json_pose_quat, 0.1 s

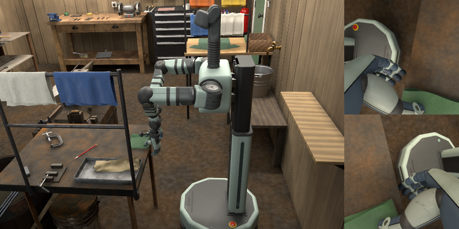R 426 -61 712, 57 30 -77, -70 -32 -64, 55, tips 13 3 105, 18 71 105, 4 71 105, -10 71 102. L 423 66 710, 60 -36 -71, 63 -34 70, 54, tips 13 -5 104, 18 -72 106, 4 -71 105, -10 -70 102. Base. Camera 105 1494 1724, 10 -87 -47, -99 -9 -4
{"right": {"position": [0.426, -0.061, 0.712], "rotation": [0.296, -0.793, 0.503, -0.173], "gripper": 0.055, "thumb": [0.013, 0.003, 0.105], "index": [0.018, 0.071, 0.105], "middle": [0.004, 0.071, 0.105], "ring": [-0.010, 0.071, 0.102]}, "left": {"position": [0.423, 0.066, 0.710], "rotation": [0.332, 0.799, 0.467, 0.182], "gripper": 0.054, "thumb": [0.013, -0.005, 0.104], "index": [0.018, -0.072, 0.106], "middle": [0.004, -0.071, 0.105], "ring": [-0.010, -0.070, 0.102]}, "base": [0.000, 0.000, 0.000]}

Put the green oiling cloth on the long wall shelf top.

{"right": {"position": [0.422, -0.061, 0.711], "rotation": [0.321, -0.790, 0.487, -0.187], "gripper": 0.049, "thumb": [0.013, 0.007, 0.105], "index": [0.018, 0.067, 0.105], "middle": [0.003, 0.068, 0.105], "ring": [-0.010, 0.068, 0.102]}, "left": {"position": [0.421, 0.065, 0.710], "rotation": [0.350, 0.794, 0.457, 0.195], "gripper": 0.051, "index": [0.018, -0.069, 0.106], "middle": [0.004, -0.067, 0.105], "ring": [-0.010, -0.068, 0.102]}}
